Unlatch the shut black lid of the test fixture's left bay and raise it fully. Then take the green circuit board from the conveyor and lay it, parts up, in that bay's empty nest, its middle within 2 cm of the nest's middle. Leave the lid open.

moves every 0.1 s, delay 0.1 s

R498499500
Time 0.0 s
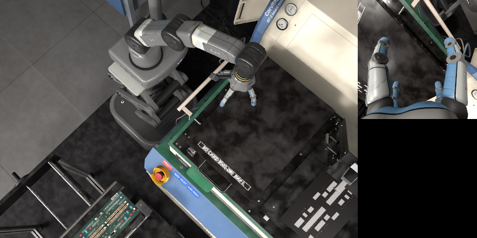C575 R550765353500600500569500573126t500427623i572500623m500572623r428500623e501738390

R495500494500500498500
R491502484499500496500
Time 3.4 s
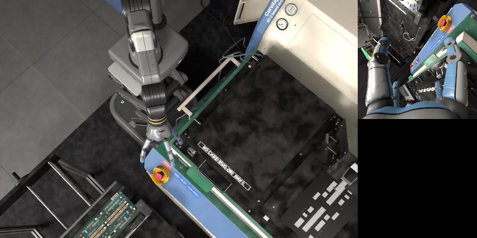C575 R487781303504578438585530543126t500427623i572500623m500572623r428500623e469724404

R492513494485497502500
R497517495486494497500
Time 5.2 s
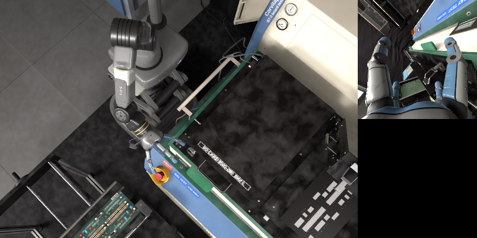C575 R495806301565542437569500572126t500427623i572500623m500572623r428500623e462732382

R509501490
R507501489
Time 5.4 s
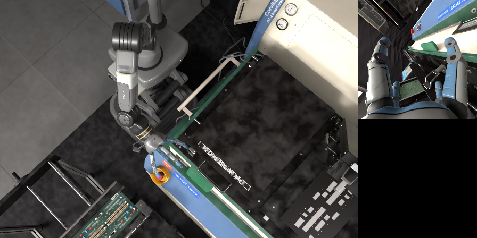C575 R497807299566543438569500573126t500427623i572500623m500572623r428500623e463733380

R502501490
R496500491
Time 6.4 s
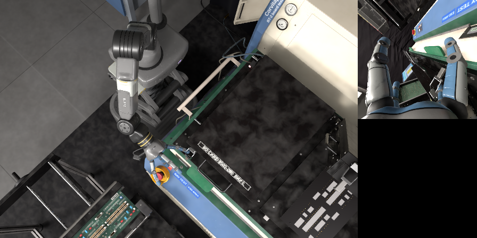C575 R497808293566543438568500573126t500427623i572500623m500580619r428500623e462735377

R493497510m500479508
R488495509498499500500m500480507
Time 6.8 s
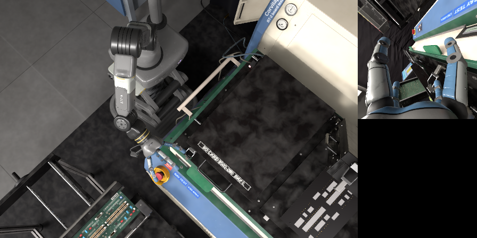C575 R493807296567541438567502574124t500427623i572500623m500565626r428500623e461734379

R482492482489490502500m500507498
R488493479487489502500m500512496
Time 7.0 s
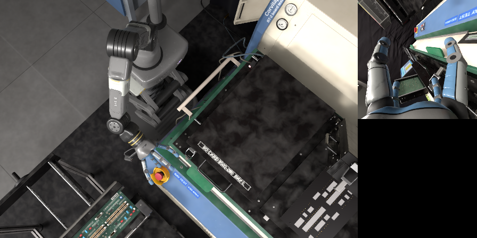C575 R488804292571537440561511579121t500427623i572500623m500562627r428500623e457737375

R498493480486489502500m500511496
R506494482486489502500
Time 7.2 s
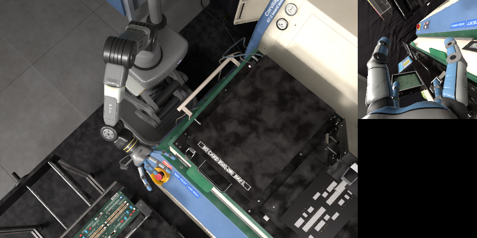C575 R487804288575533442555518581126t500427623i572500623m500568625r428500623e456739373

R512494484485489501500
R515494486485490501500
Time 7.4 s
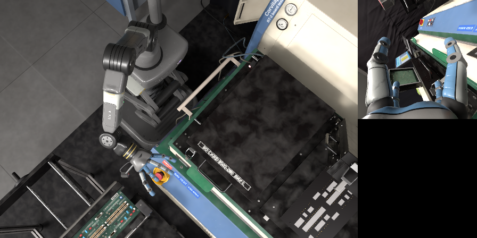C575 R489802284579528446548527584126t500427623i572500623m500572623r428500623e455743369

R515495487485490501500
R515496489485490500500
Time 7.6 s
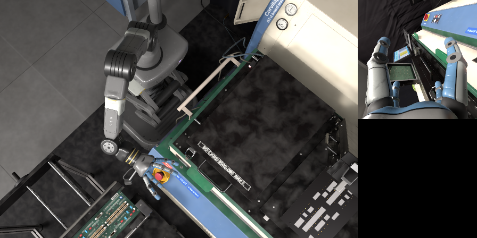C575 R493801281583523449541537583126t500427623i572500623m500572623r428500623e455746365

R515497491485491499500
R515497493485491500500
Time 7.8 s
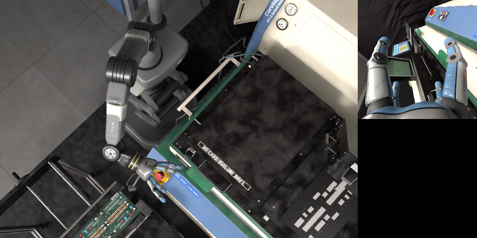C575 R497800279588515455533549581126t500427623i572500623m500572623r428500623e456753360

R515498494485490500500
R516499496484490499500
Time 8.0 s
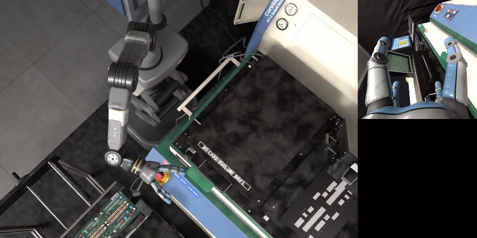C575 R501800277591511460527558577126t500427623i572500623m500572623r428500623e457757357

R517500498484491499500
R520503500488494499500
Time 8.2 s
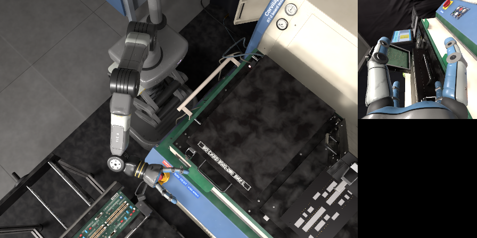C575 R505800277594506466522567571126t500427623i572500623m500572623r428500623e458762355

R526507502494497499500
R529507503498499500500
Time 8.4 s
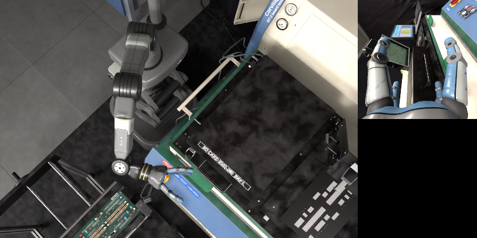C575 R510802277595503468520570568126t500427623i572500623m500572623r428500623e461764354

R529503504
R525501504
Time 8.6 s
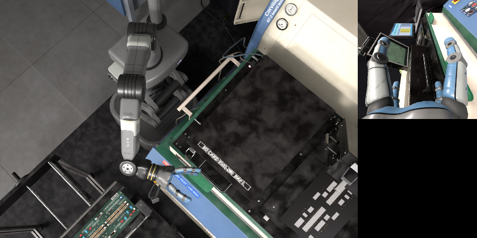C575 R517803278595504468520571568126t500427623i572500623m500572623r428500623e464764353

R521500504
R515500504
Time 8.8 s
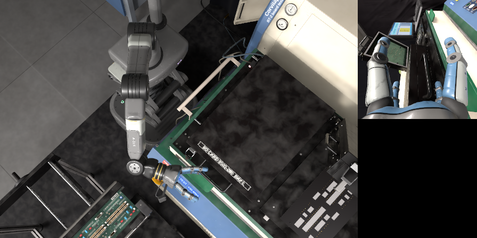C575 R522803278595504468520571568126t500427623i572500623m500572623r428500623e467763354

hold
hold
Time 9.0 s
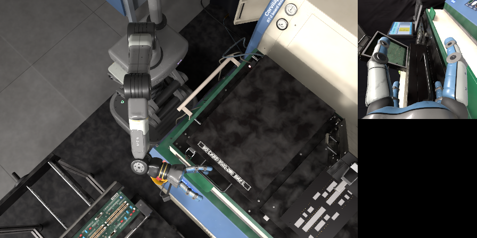C575 R524803279595504468520571568126t500427623i572500623m500572623r428500623e467763354

hold
hold
R499492500
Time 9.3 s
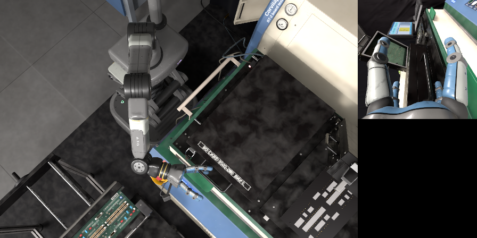C575 R524803279595504468520571568126t500427623i572500623m500572623r428500623e467763354

R498485499
R497481498
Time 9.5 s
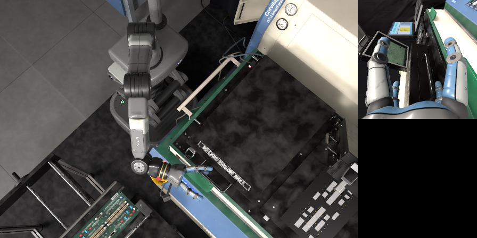C575 R524802278595504468520571568126t500427623i572500623m500572623r428500623e467763354

R496478498
R496473498
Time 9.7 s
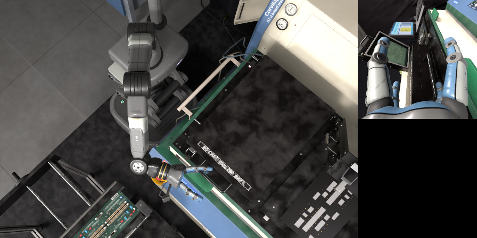C575 R523797277595503468520571568126t500427623i572500623m500575622r428500623e467760355

R496469498m500496502
R496463499
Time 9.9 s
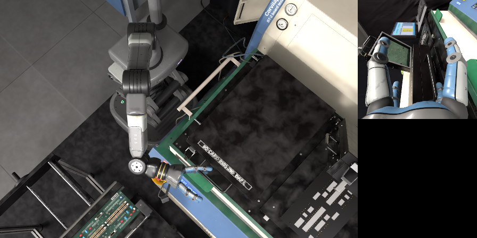C575 R522791277595503468520571567126t500427623i572500623m500576622r428500623e467758356

R496459499m500495502
R496457500500501498500m500495503
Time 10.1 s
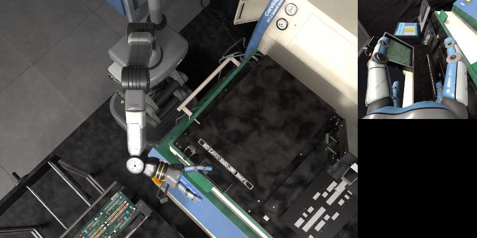C575 R521782276595503468520571567126t500427623i572500623m500575622r428500623e466755358

R497457501499501496500m500495502
R498457503499501495500m500495502
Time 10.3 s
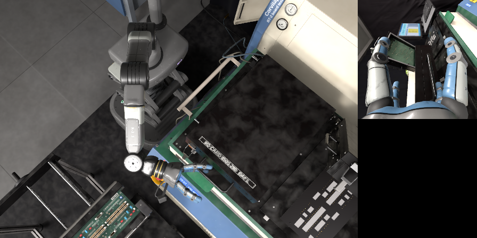C575 R521775276595501467522571567126t500427623i572500623m500574623r428500623e466753359

R499456504498501495500m500495502
R501456505498502495500
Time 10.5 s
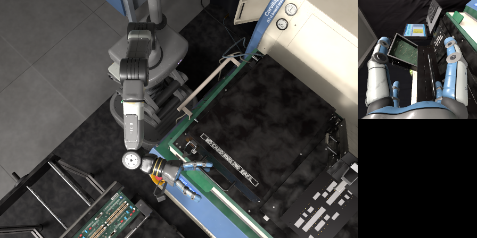C575 R521764277594496467526571565126t500427623i572500623m500573623r428500623e466749362

R502456506499502495500
R503457508499501496500
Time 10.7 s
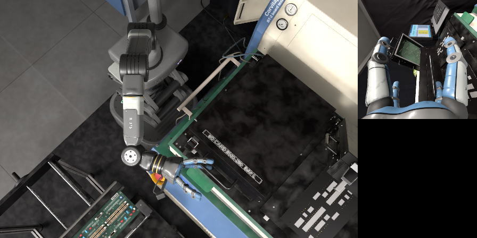C575 R521754278593493465529571564126t500427623i572500623m500573623r428500623e466746365

R504457509498501496500
R505458510498502495500
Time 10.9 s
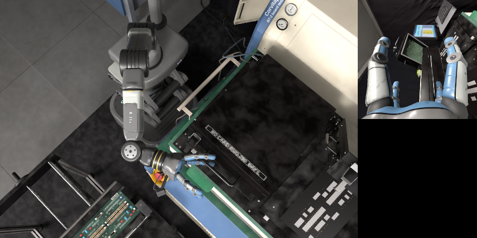C575 R522745279593490465532571563126t500427623i572500623m500573623r428500623e467743368

R506458511499502495500
R507459513499501495500
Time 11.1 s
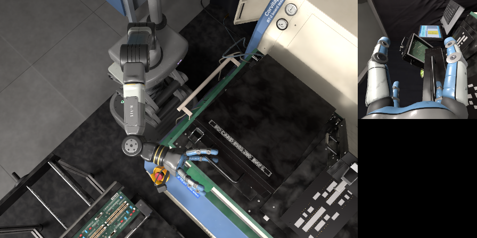C575 R524736282592486464535570562126t500427623i572500623m500573623r428500623e468740371

R508459514498501495500
R509460515498501495500
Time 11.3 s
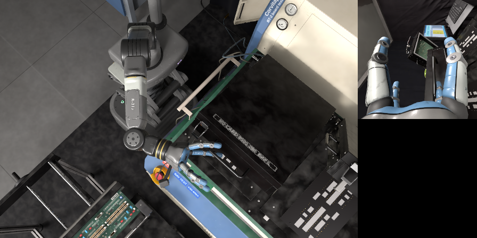C575 R525728284591482463538570560126t500427623i572500623m500573623r428500623e469737374

R510460516498502495500
R511461517498502495500
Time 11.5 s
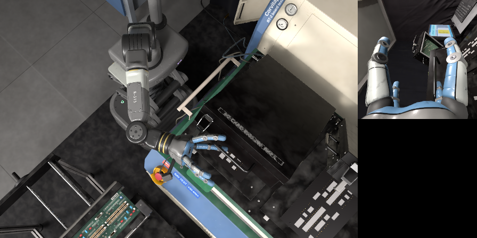C575 R528719288590478462541570559126t500427623i572500623m500573623r428500623e470735377

R512462518499501495500
R513463519499501495500
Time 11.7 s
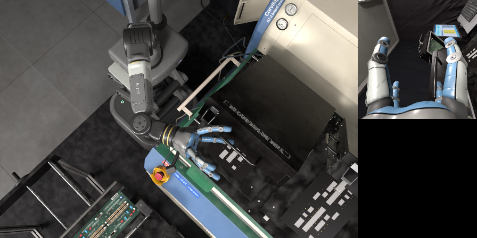C575 R531711291589475462544569558126t500427623i572500623m500573623r428500623e471733381

R514465520498502495500
R514467521498502496500
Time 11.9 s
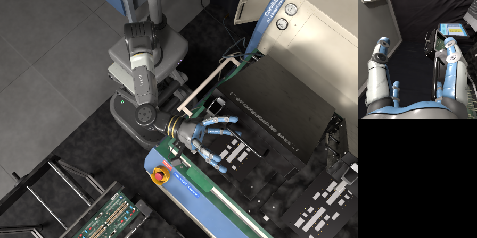C575 R534703296587471461547568556126t500427623i572500623m500574623r428500623e472731384

R514469521498501496500
R512474518499501496500m500494502
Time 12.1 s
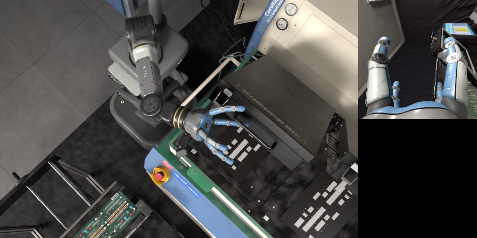C575 R538697300586468461550568554126t500427623i572500623m500575622r428500623e473729388

R509479514499501496500
R507484511m500493502
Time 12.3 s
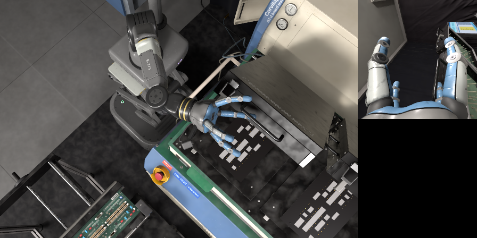C575 R540693303585466460552567553126t500427623i572500623m500576622r428500623e473728390

R505488509500500498500m500492503
R503490508500500498500m500491504
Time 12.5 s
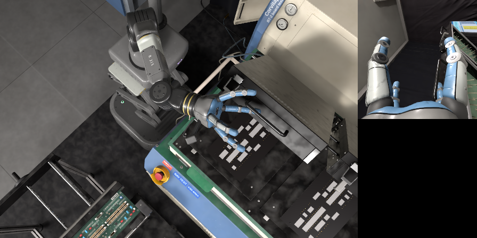C575 R542690305585465460553566553126t500427623i572500623m500575622r428500623e474728391

R502491507
R502492506500501499500m500490504
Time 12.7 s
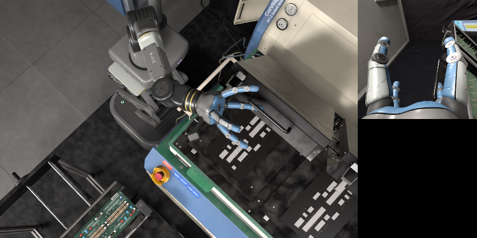C575 R543689307584464460553566553126t500427623i572500623m500576622r428500623e474727392

R501492505m500489504
R499494503500500499500m500488504
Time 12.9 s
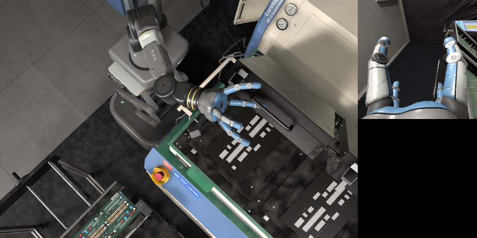C575 R544688307584464460554566552126t500427623i572500623m500576622r428500623e474727393

Rm500488505
Rm500486505
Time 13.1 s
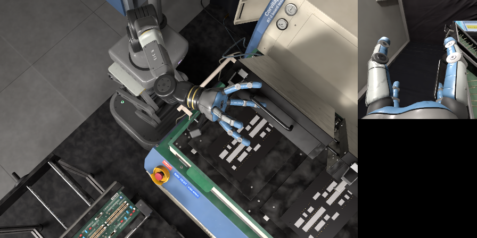C575 R544687307584463460554567552126t500427623i572500623m500577621r428500623e474727393

hold
R497498500t500505500i494500500m500490504r506500500
R489502492t500512500i488500500m500495503r512500500
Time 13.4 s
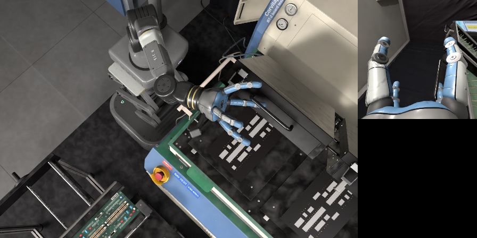C575 R544688307584463460554567552126t500429623i571500623m500577621r429500624e474727393

R479509482t500512500i489500500m500496502r511500500
R470517473504501498500t500509500i490500500r510500500
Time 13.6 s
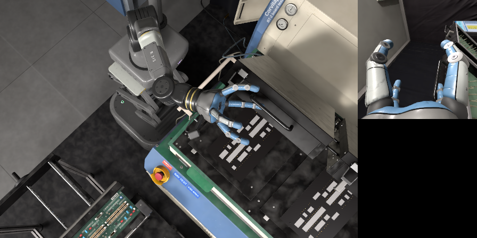C575 R542688306584463461554566552126t500436624i563500624m500579621r437500624e474727392

R469521469508501497500t500506500i490500500r510500500
R475522472512503496500t500505500i489500500r511500500
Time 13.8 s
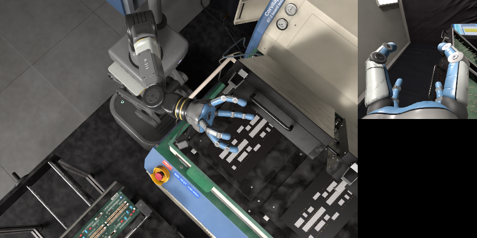C575 R535692299583463458555563554119t500441623i558500624m500573623r442500624e473729389

R481521477516504495500i490500499r510500499
R484520481517504493500t500504499i489500499r511500499
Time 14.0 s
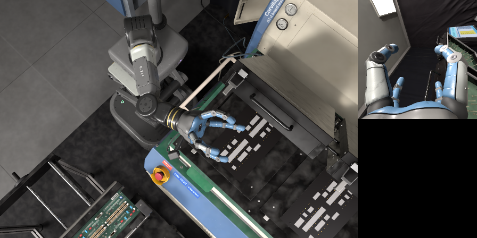C575 R530697293581465453559556559115t500445624i551500624m500573623r449500624e472730386

R485521482518505493500t500505500i488500500r512500500
R485521483518506493500t500506500i488500500r512500500
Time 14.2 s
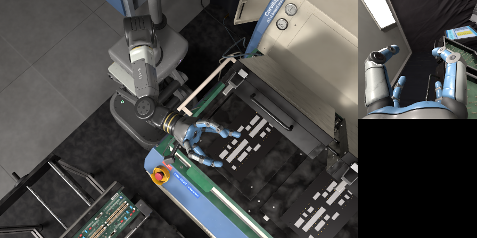C575 R526703287576468444564541564112t500448623i543500623m500573623r457500623e471730386

R484521484517506493500t500506500i488500500r512500500
R483523485517505493500t500506500i495500500r505500500
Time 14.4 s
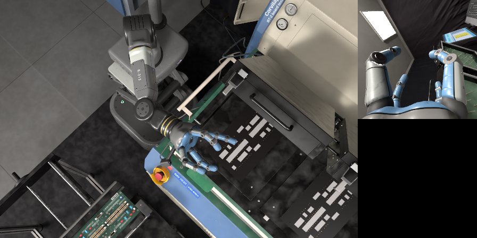C575 R522708283572472437569529566108t500452623i536500623m500573623r464500623e470729387

R483523486517505492500t500506500i495500500r505500500
R483524487516506492500t500506500
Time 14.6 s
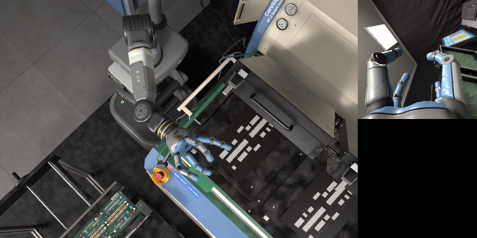C575 R520712281570476432572520567105t500454623i534500623m500573623r466500623e470729387

R483525488516507492500t500510500i498500500r502500500
R482525487516507492500m500499500
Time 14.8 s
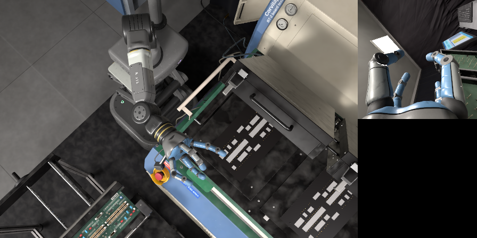C575 R516718278565480426576507565101t500458623i532500623m500573623r468500623e470729387

R482525485516507491500t500506499i490500497m500486503r510500497
R482526484515507491500t500504500i499500500m500495500r501500500
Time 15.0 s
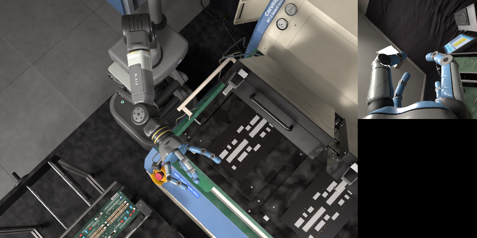C575 R511725273558487420580491560091t500465623i530500623m500569624r470500623e469729387

R481526484515508491500t500503500i502500500m500490499r498500500
R481526485515508490500i505500501m500492498r495500501
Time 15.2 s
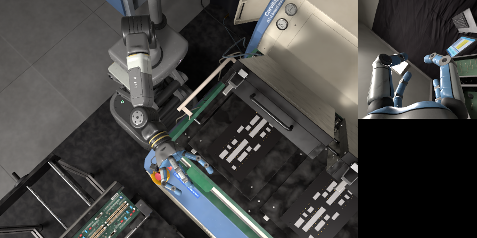C575 R507732269553493416582479553083t500467623i529500622m500564624r471500622e469730386

R481527486514508490500m500491499
R480528487514509490500t500501500m500489500
